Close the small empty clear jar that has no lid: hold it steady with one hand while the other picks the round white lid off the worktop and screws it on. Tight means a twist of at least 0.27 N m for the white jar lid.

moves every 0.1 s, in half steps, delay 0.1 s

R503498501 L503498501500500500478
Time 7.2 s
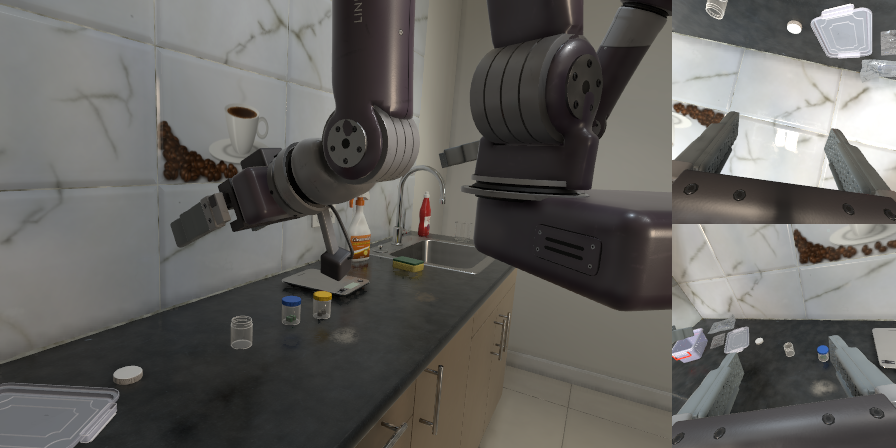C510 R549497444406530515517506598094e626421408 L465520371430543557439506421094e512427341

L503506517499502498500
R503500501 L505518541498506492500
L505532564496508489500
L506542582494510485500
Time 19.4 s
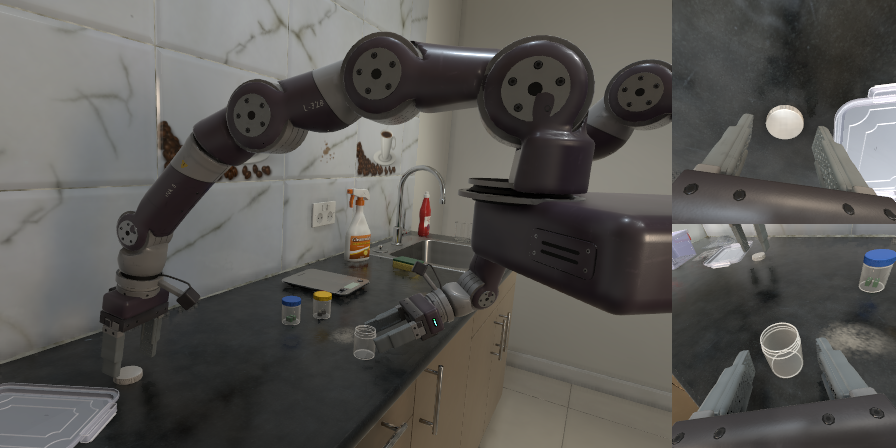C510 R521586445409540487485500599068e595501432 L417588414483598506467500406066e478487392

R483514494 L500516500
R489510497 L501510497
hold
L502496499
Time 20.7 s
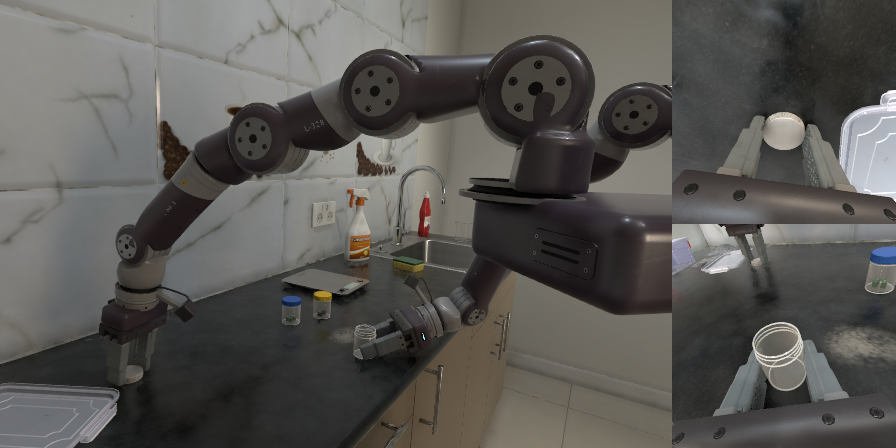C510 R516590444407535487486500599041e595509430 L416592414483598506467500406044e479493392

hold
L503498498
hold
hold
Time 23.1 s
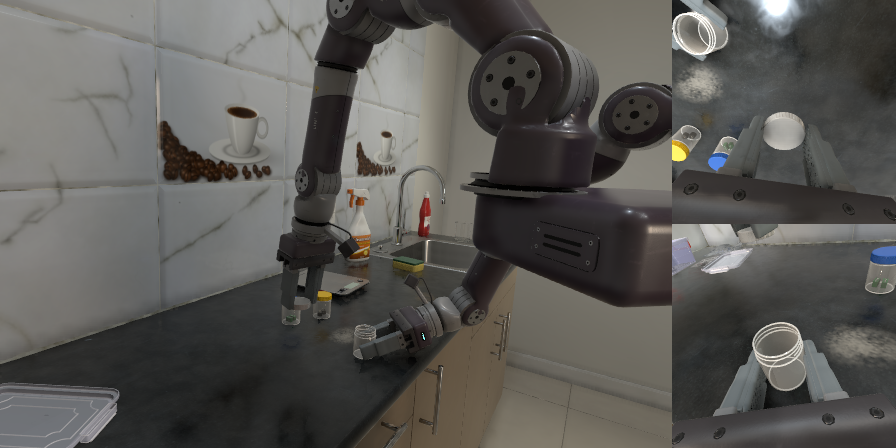C510 R516590444407536487486500599041e595509429 L488566438488598514425500434044e508444412

L603504533500530500500
L600508532500528500500
L590512531500528500500
L571518523499524498500
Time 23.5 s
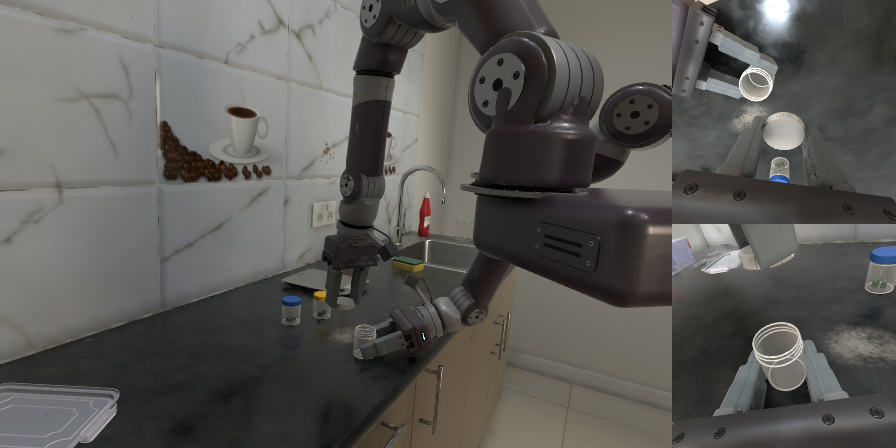C510 R516590444407536487486500599041e595509429 L508568444490598516412499452044e521443420

L551522516499516498500
L529514506502508499500
hold
hold
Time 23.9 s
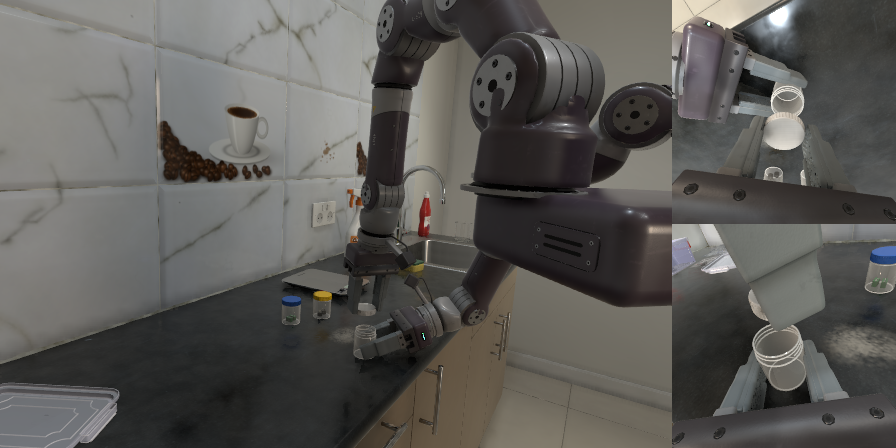C510 R516590444407536487486500599041e595509429 L517571447493598517408500461044e527447425

L502498499
L502500499
L505508493506500503500
L508518486513500506500
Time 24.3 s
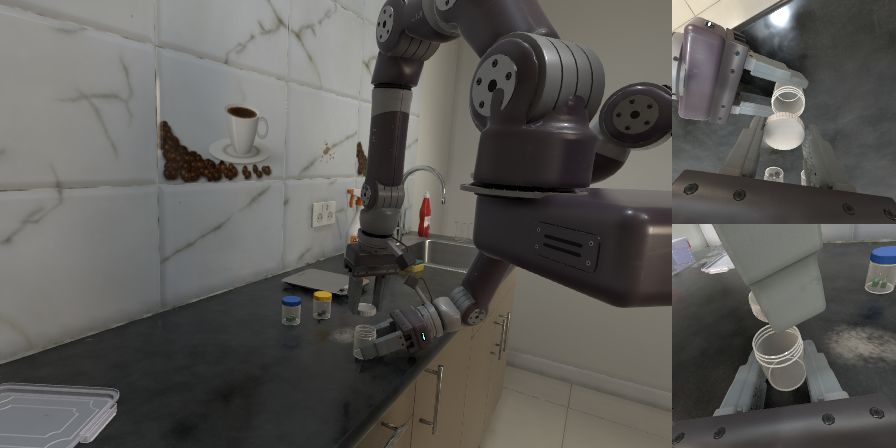C510 R516590444407536487486500599041e595509429 L517572447493598518408500461044e527447425

L508524482516500507500
L506526483516500507500
L505520488
L504510495
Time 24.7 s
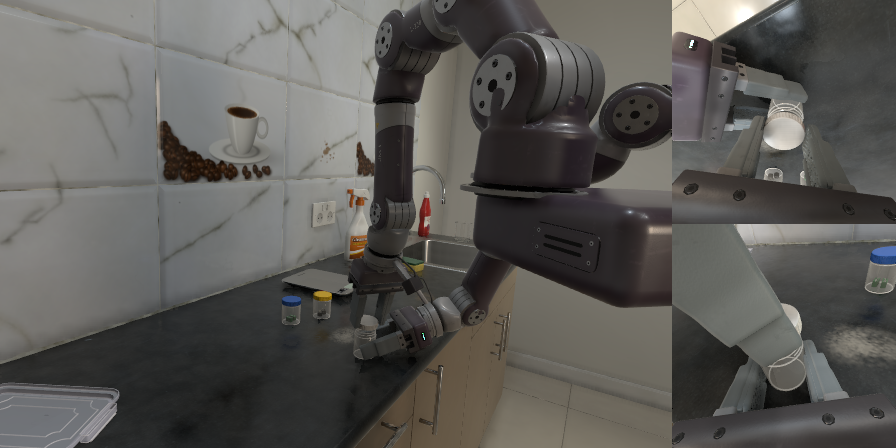C510 R516590444407536487486500599041e595509429 L518577444488595528408500461044e527452425

L501504502
L499502505
L499502503494500497500
L501504502488500495500
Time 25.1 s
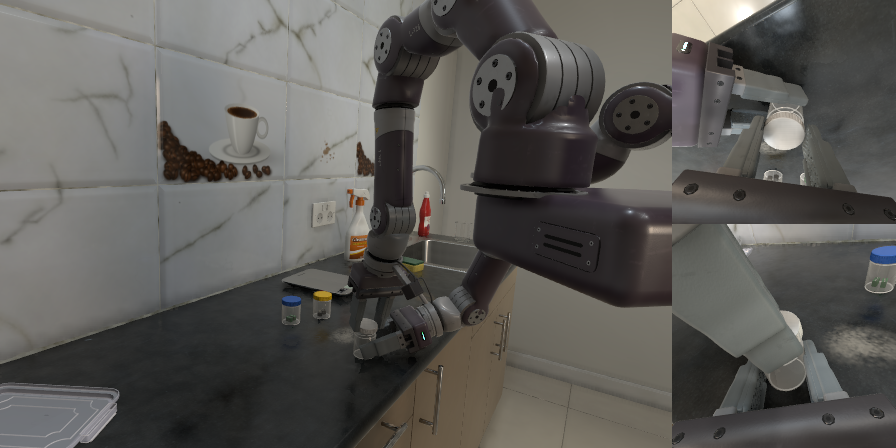C510 R516590444408536487487500599041e595509429 L518579444488596527408500461044e527454425

L501506502485500495500
L502508499487502494500
L502508499493502495500
L502510499
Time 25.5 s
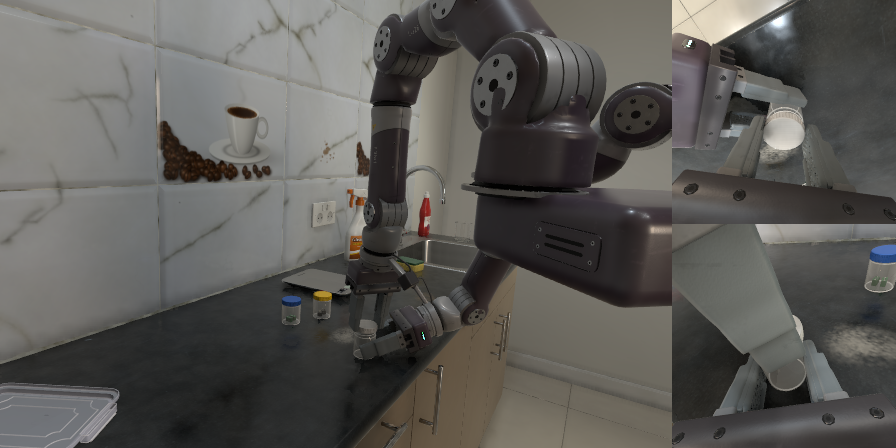C510 R516590444408536487487501599041e595509429 L518579445492598517408499461044e526454427

hold
L502510499502500499500
hold
hold
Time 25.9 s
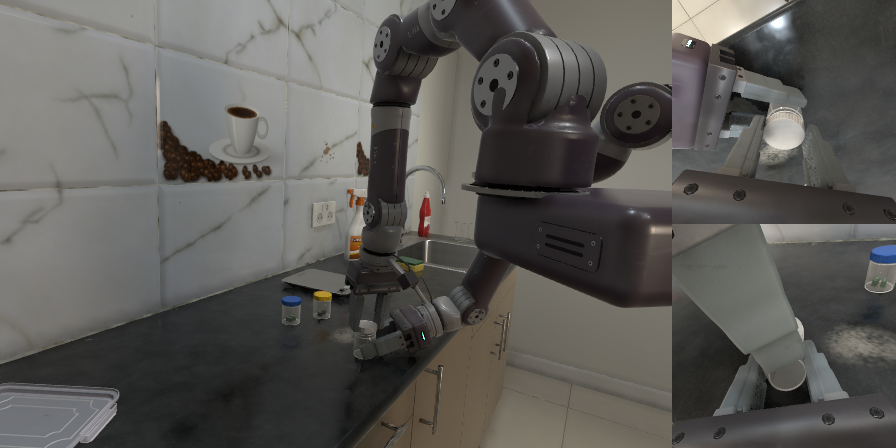C510 R516590444408536487487500599041e595509429 L518579445492598516408499461044e526454427

L502500496507500500500
L504494495514500504500
L505494493516500507500
L505496493516500507500
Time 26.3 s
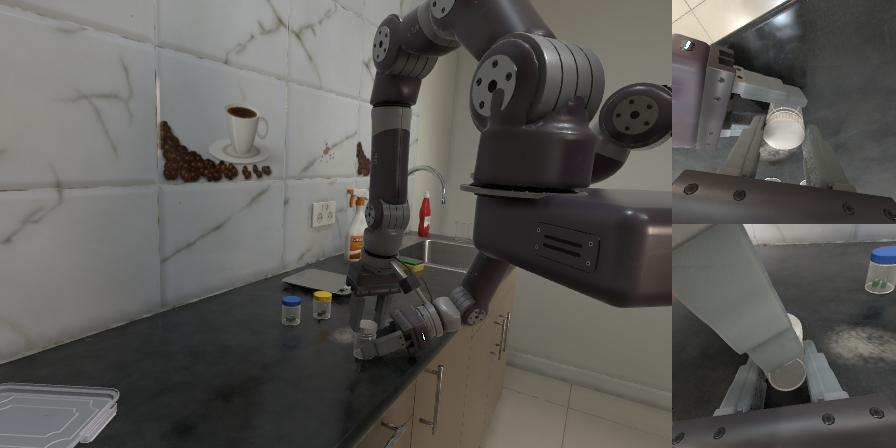C510 R516590444407536487486500599041e595509429 L518579444490597523408500461044e526454426

hold
L502500499
L499500503
L499500503
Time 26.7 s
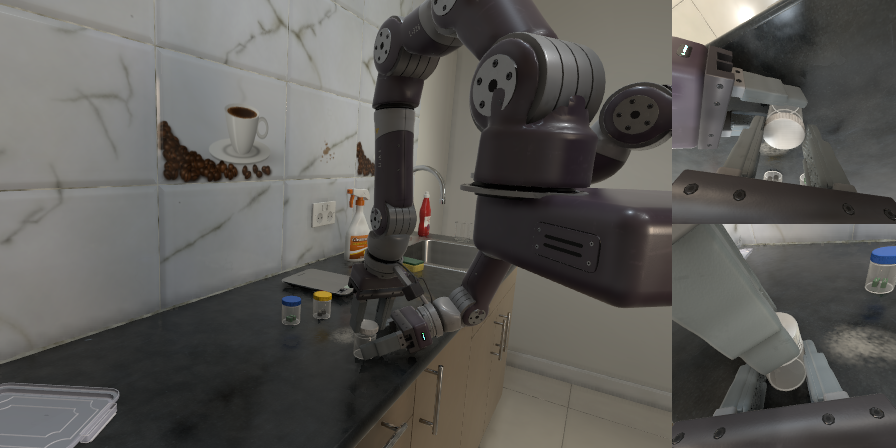C510 R516590444407536487486500599041e595509429 L518579444488595528408500461044e527455425

L501500502495500499500
L503502501488500495500
L503504498484500493500
L502504499485500495500
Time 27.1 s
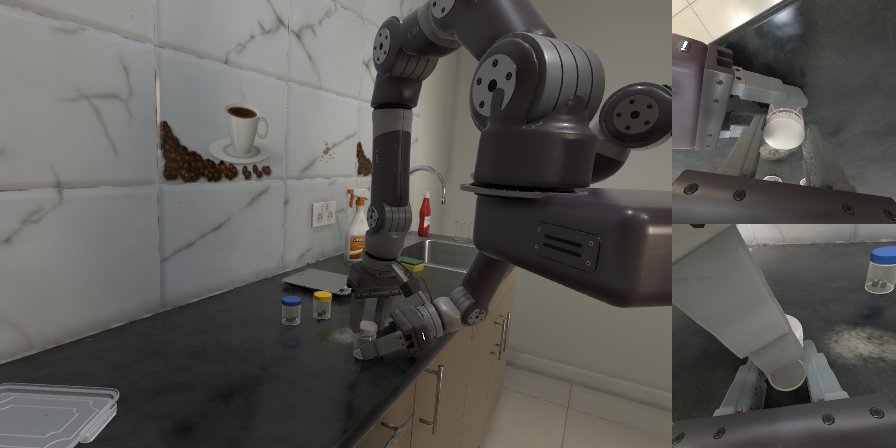C510 R516590444407536487486500599041e595509429 L518580444490597522408500461044e526455426

L502502499491500496500
L502500499
hold
hold
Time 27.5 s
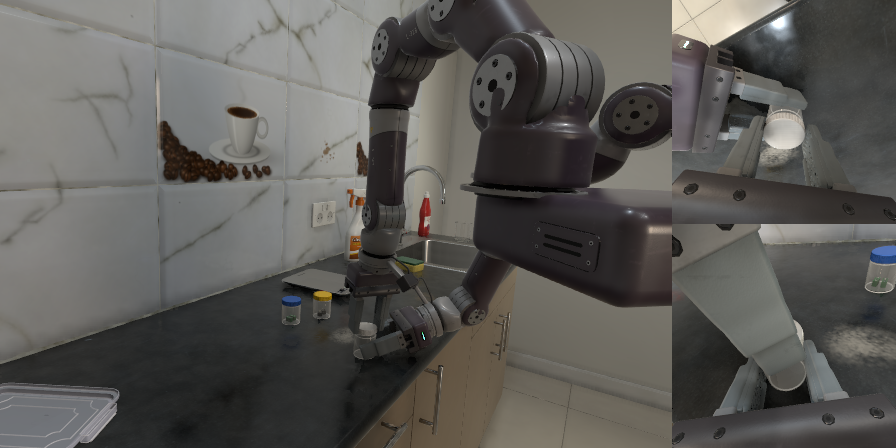C510 R516590444407536487486500599041e595509429 L518580445493598517408500461044e526455427

L503500498500500500514
hold
hold
hold
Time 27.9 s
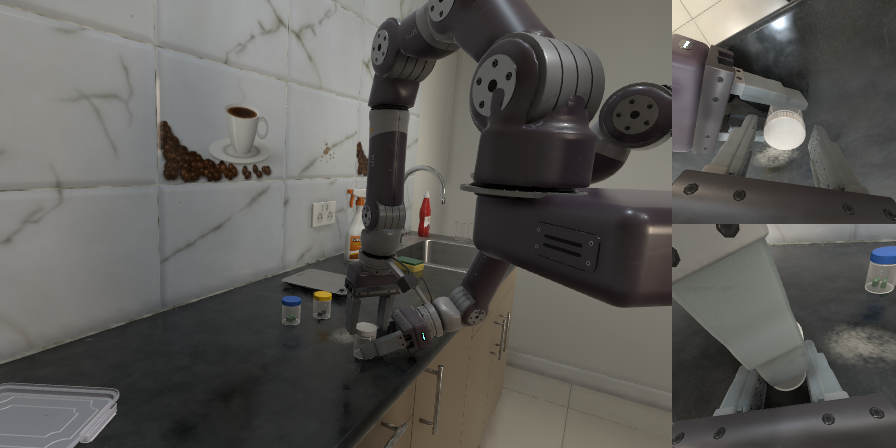C510 R516590444407536487486500599041e595509429 L518580445493598517408500461058e526455427

L501498497496484498500
L502496499489454490500
L503494501487440486500
L503496501491442489500
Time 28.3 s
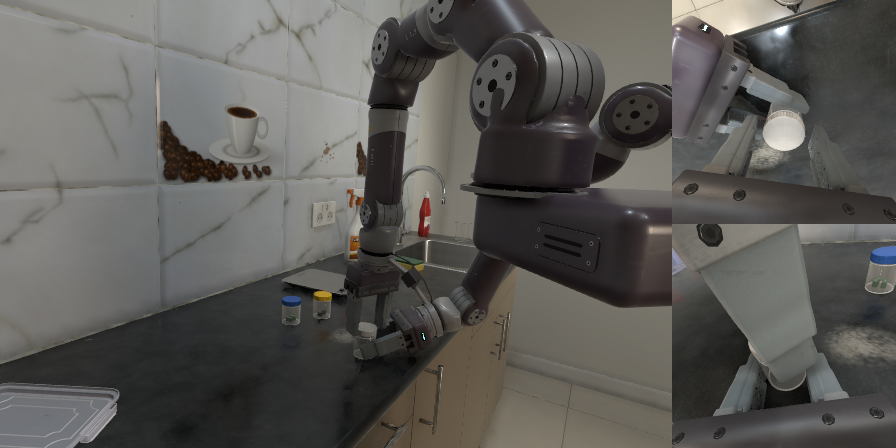C510 R516590444407536487486500599041e595509429 L518580445495599511419502441058e526455427

L501498497494448494500
L501496497493452495500
L502498499493448495500
L503500501494424497500
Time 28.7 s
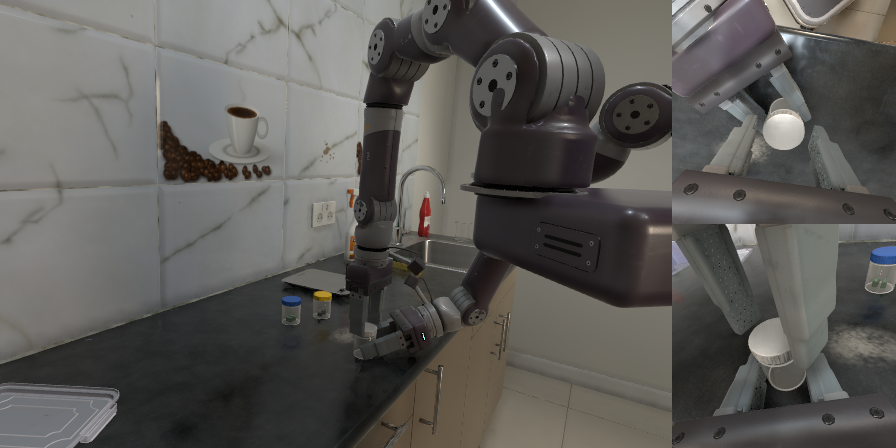C510 R516590444407536487486500599041e595509429 L518580444499600504449503414058e525454430

L503498498495398499500
L503498498496388500500
L502498499497386502500
L500498500498384501500
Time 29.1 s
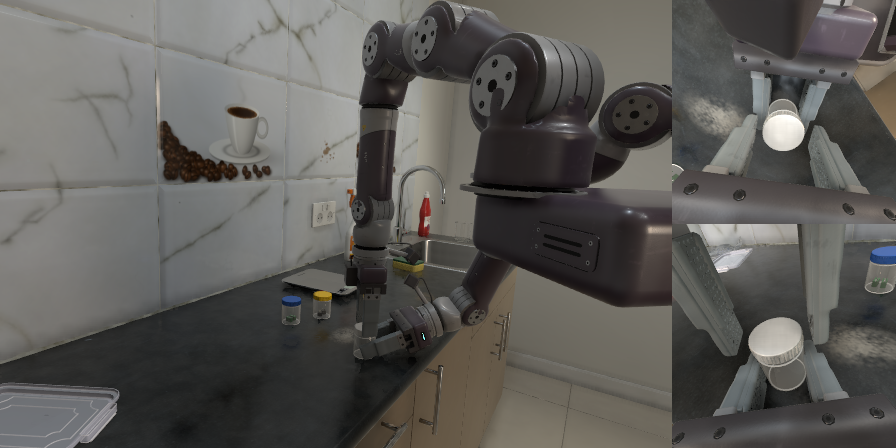C510 R516590444407536487486500599041e595509429 L518580444500600500523500403058e523454434

L500498500499386503500
L502500499499388503500e502502496
L503502498498390501500e501504497
L502502499498402501500e501506497
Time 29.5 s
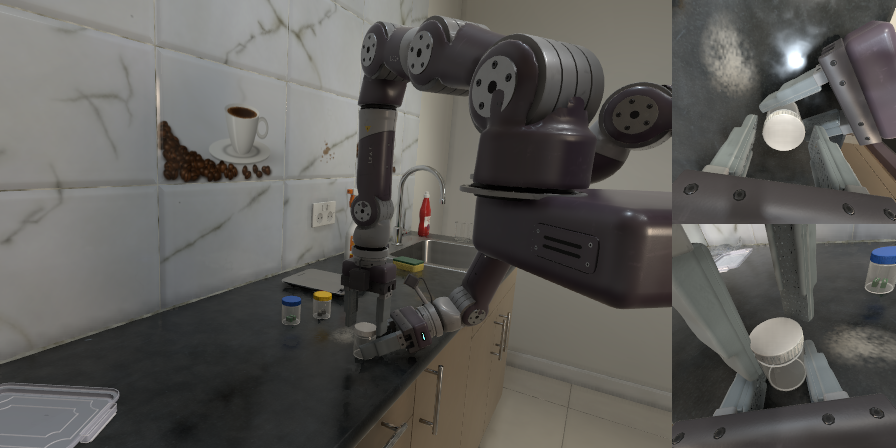C510 R516590444407536487486500599041e595509429 L518581444500600500589500455058e522454435

L502502499499422503500e502506499
L503502498498456501500e502506496
L503498498498486501500e536522419
Le536522419
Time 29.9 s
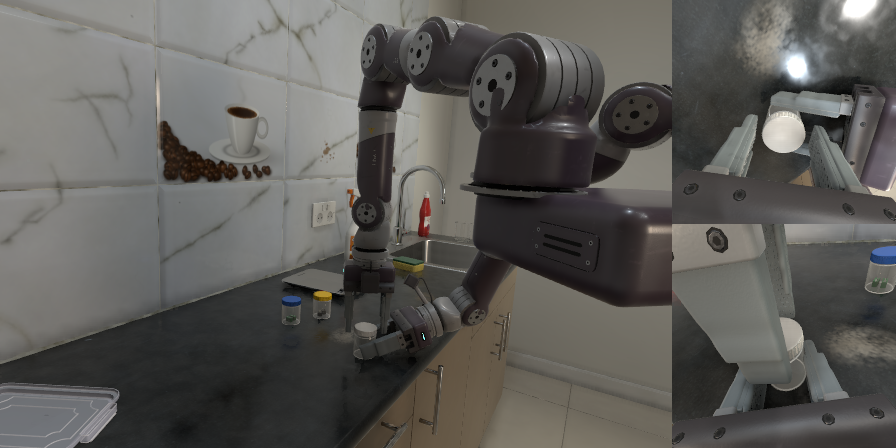C510 R516590444407536487486500599041e595509429 L518581444500600500600500502058e522455435

Le538522418
Le502502492
Le502502492
L502498496500500500460
L503500498500500500460
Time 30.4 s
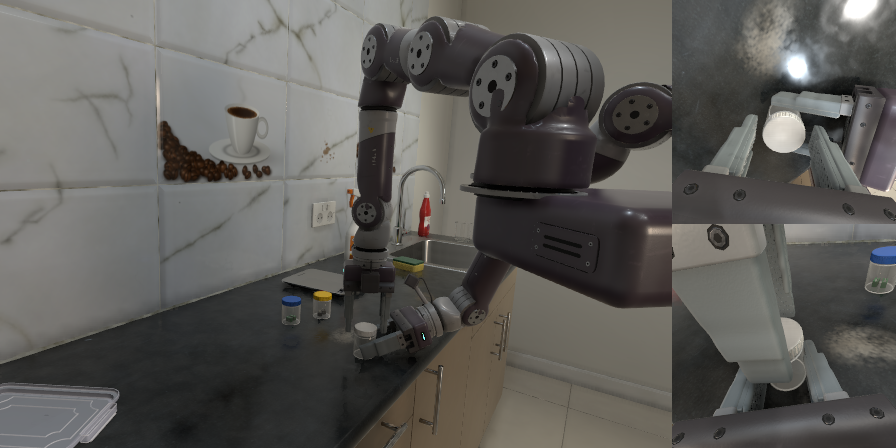C510 R516590444407536487486500599041e595509429 L518581444500600500600500502058e522454435

L503500498500500500460
L503500498500500500490
L503500498500500500490
L503500498500500500490
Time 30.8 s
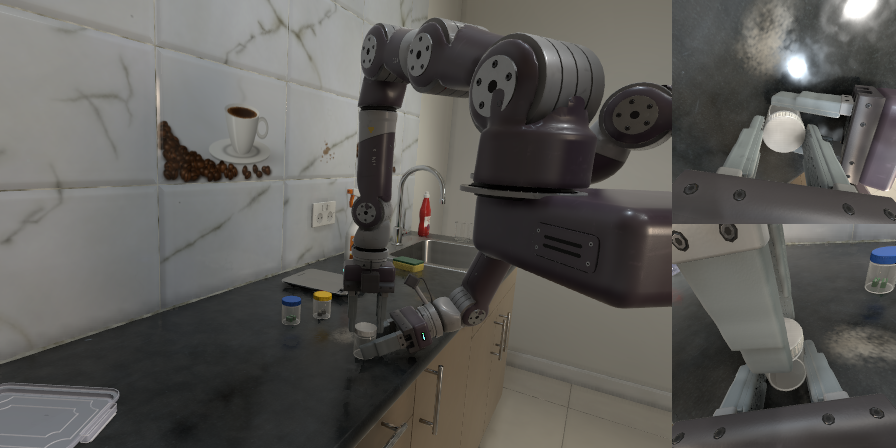C510 R516590444407535487486500599041e595509429 L518581444500600500600500502044e522454435

hold
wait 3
L503502498500516500500
L503504498500538500500
L503504498500568500500
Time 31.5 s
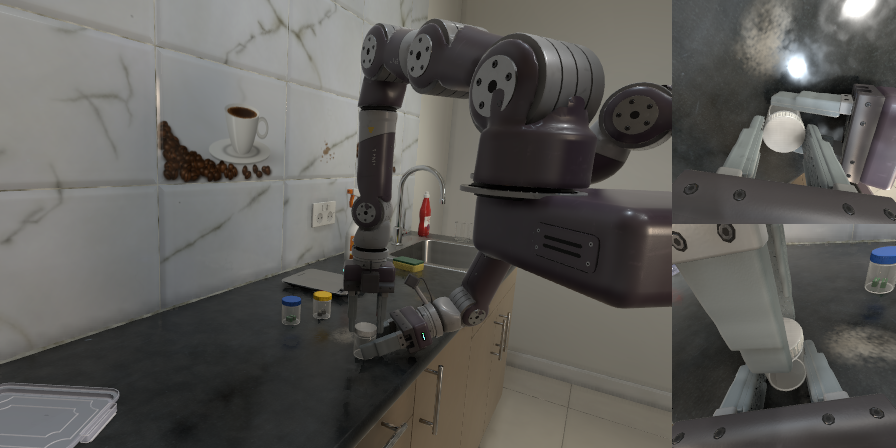C510 R516590444407535487486500599041e595509429 L518581444500600500600500497044e522454436

L503504498499592498500
L502504499499604498500
L502504499499608498500
L502504499499608498500
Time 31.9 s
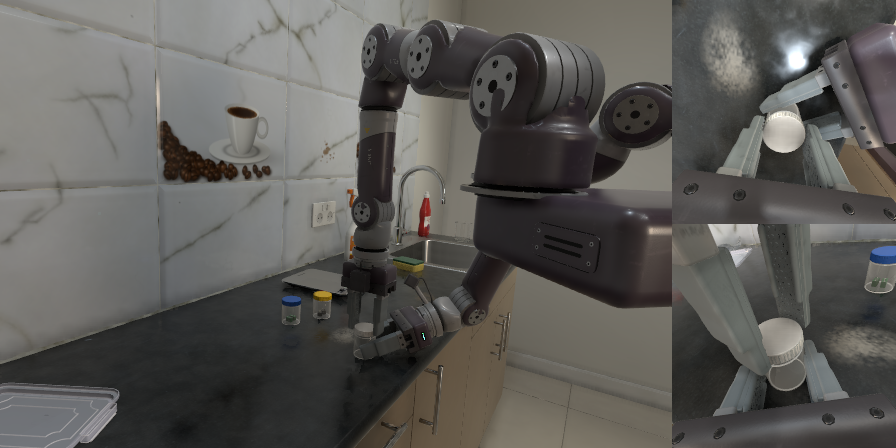C510 R516590444408536487487500599041e595509429 L518581444499600501579501439044e522455436

L502502499499608498500
L502502499499608498500
L502502499499608498500
L502502499499606498500
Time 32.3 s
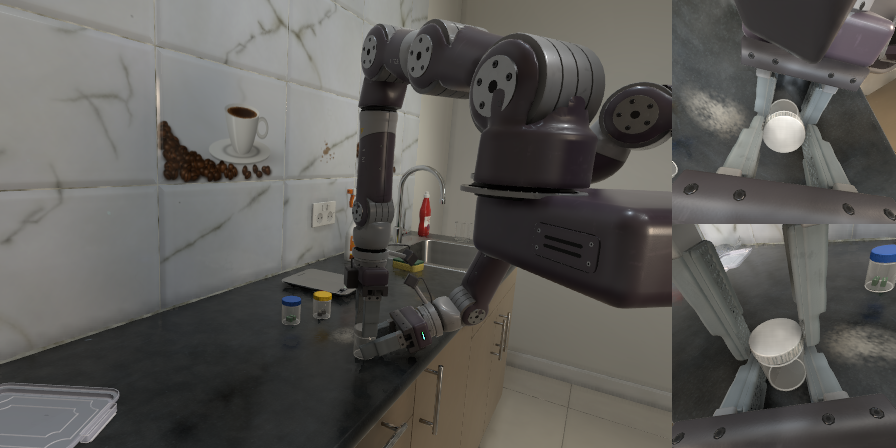C510 R516590444408536487487501599041e595509429 L518581445500600501510501400044e522455436

L502502499499608498500
L502502499499608498500
L502502499499608498500
L502500499500608500500
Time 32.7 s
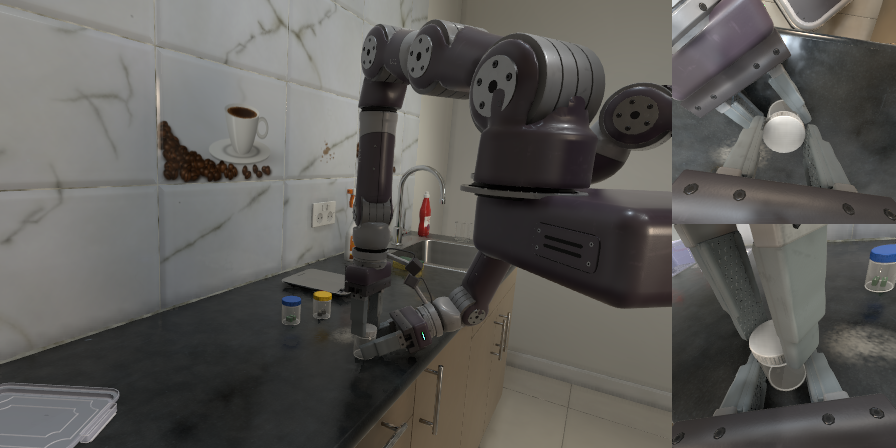C510 R516590444407536487487501599041e595509429 L518581444500600500435500424044e522455436

L502500499500608500500
L502500499500606500500
L502500499500606500500
L502500499500608500500
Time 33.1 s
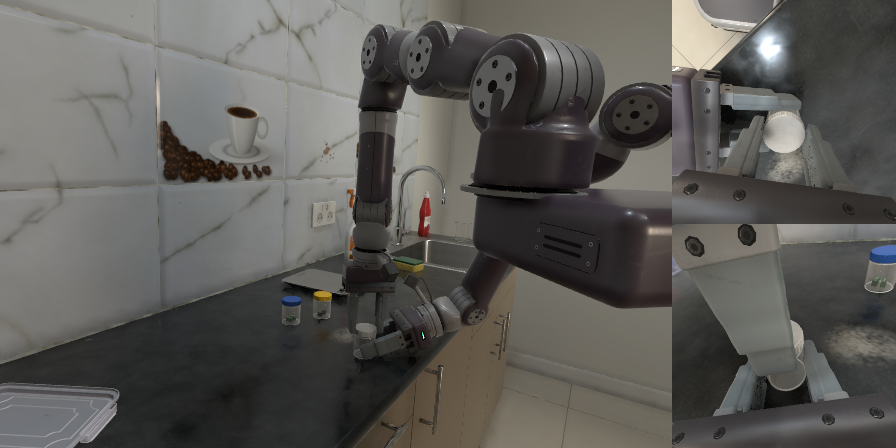C510 R516590444408536487487501599041e595509429 L518581444500600500400500494044e522455436

L502500499499608498500
L503500498501608497500
L503500498501608497500
L503500498499608498500
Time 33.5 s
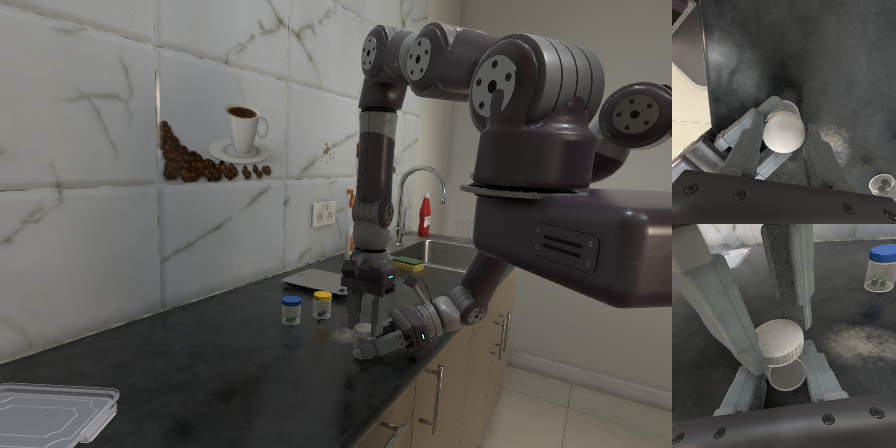C510 R516590444408536487487501599041e595509429 L518581445500600500427500569044e522455436

L505500497499604498500
L505500497499590498500
L504500495499574498500
L504500495499556498500
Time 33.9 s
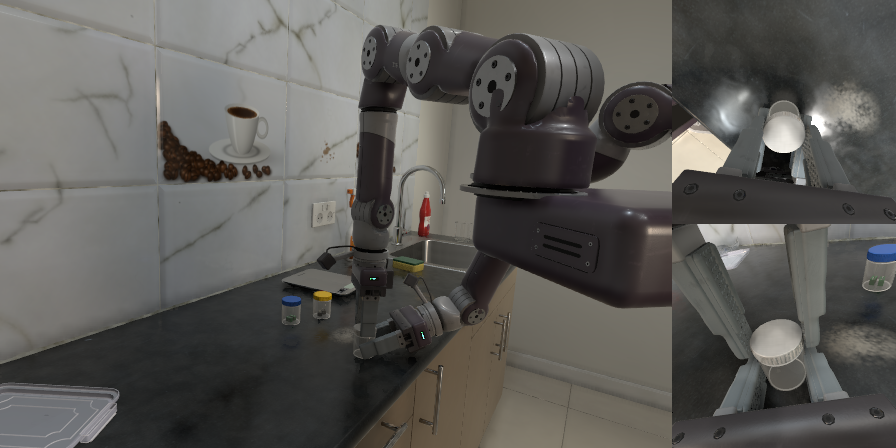C510 R516590445407536488488502599041e595509429 L518582445499600500493500600044e522455436

L503500494499540498500
L502498496500524500500
hold
hold
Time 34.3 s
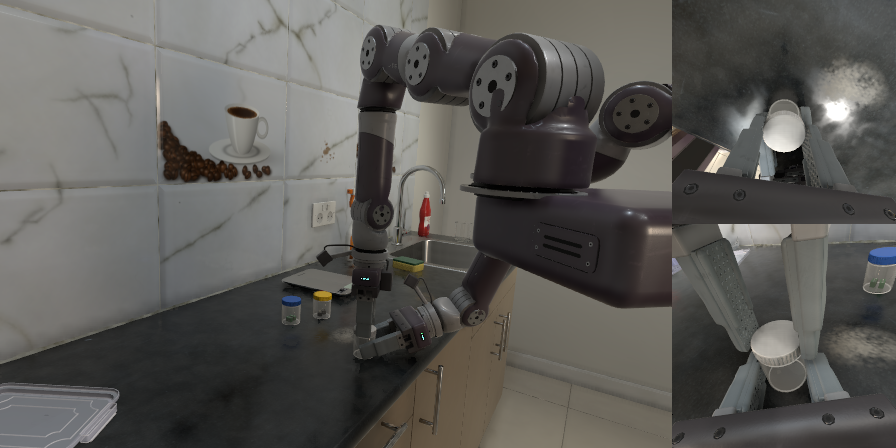C510 R515590444407535489488500599042e595509429 L518582445500600500521500598044e522455436

R503498498500496500531 L502498496500504500519
R505498497 L502496496
R516492500 L502484496501502502500
R529486502501498497500 L502472496
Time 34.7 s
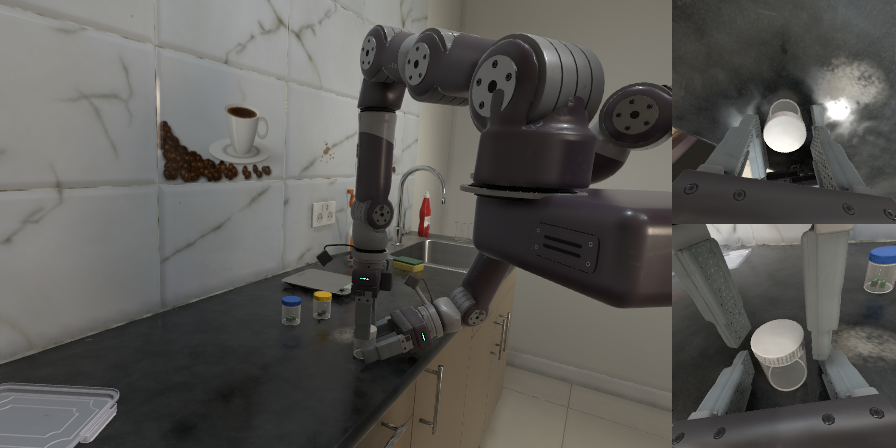C510 R516590444407535488487500599072e595509429 L518581444501600500522500598063e522455436

R543482502502500492500 L501462495504500502500
R551478505503500485500 L499452494
R554476505502498476500 L495440487504496502500
R557474506503498470500 L486430480505492501500
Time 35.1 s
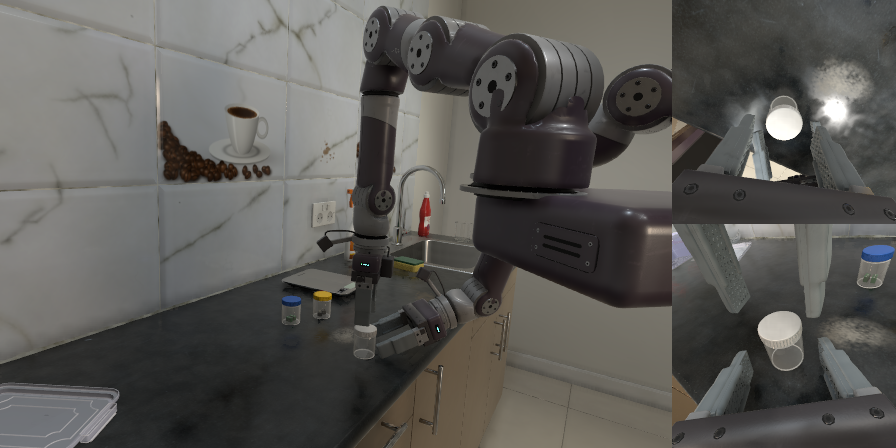C510 R524587445410541488487500599072e597500432 L518573444499600502522498598063e523447433

R557472506504500467500 L479432473505490501500
R555468507504500467500 L473438465504486502500
R551466505504498467500 L472452463502484503500
R546466503505498469500 L474466467501486502500
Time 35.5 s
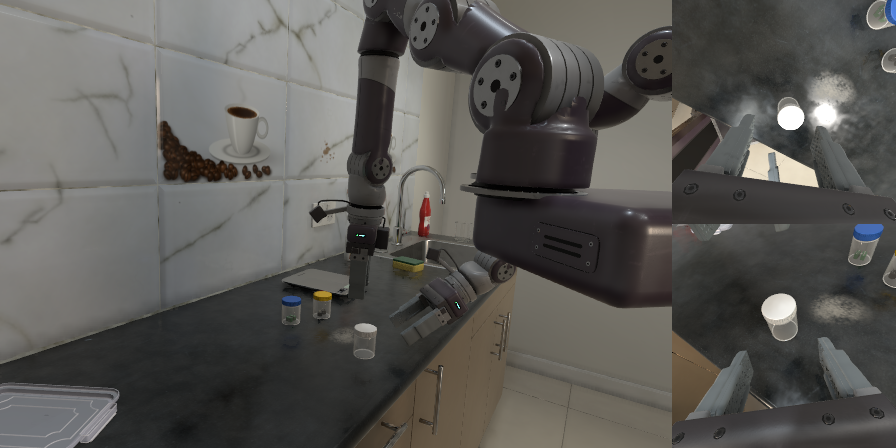C510 R536581447422561489487500599072e599481435 L512558440497600506514494599063e521433424

R530478503503500482500 L485482479501492502500
hold
hold
hold
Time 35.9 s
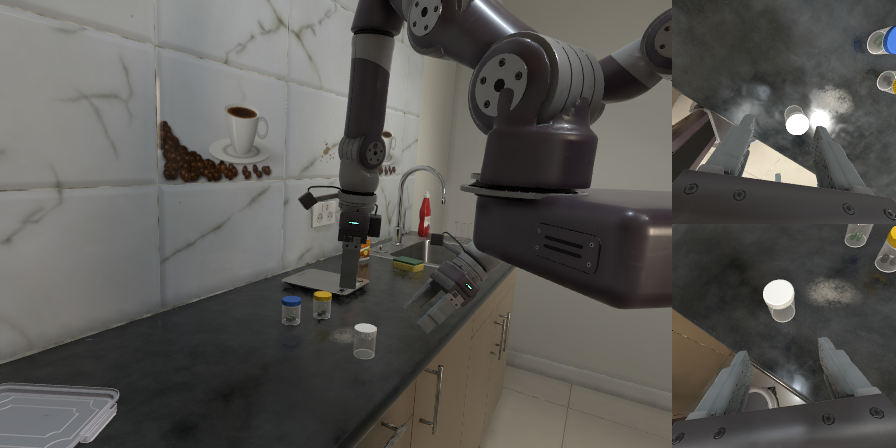C510 R542576448431572491486500599072e600470435 L508554435496600507508493599063e519428419

hold
hold
hold
R502498496
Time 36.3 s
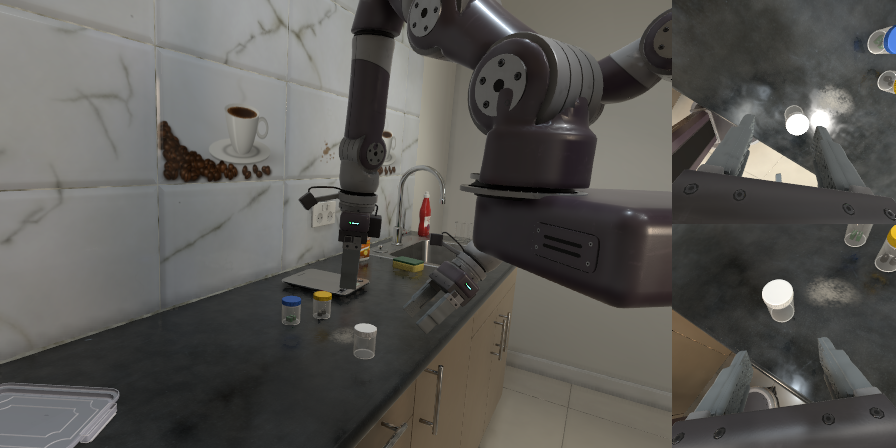C510 R542576448431572490486500599072e600470435 L508554435496600507508494599063e519428419

hold
L502500496
hold
hold
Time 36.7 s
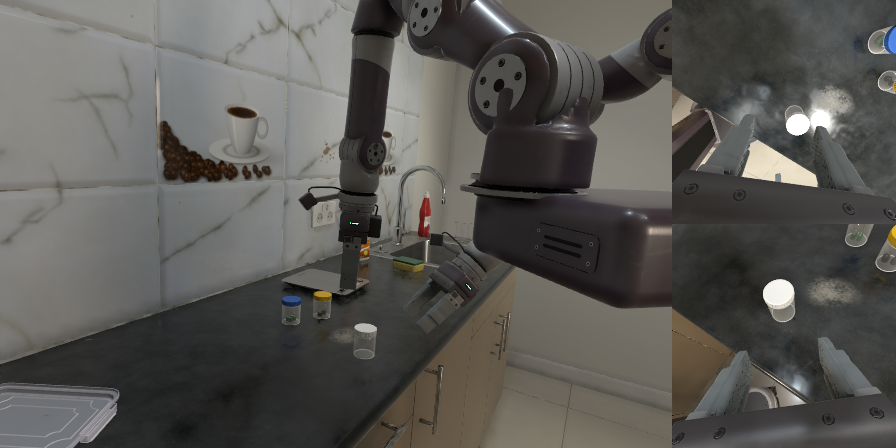C510 R542576448431572490486500599072e600470435 L508554435496600507508494599063e519429419

hold
hold
hold
hold
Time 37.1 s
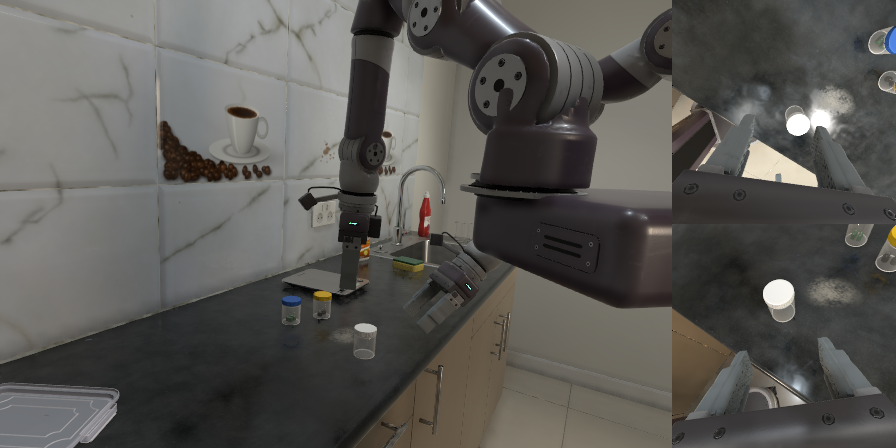C510 R542576448431572490486500599072e600470435 L508554435496600507508494599063e519429419

done
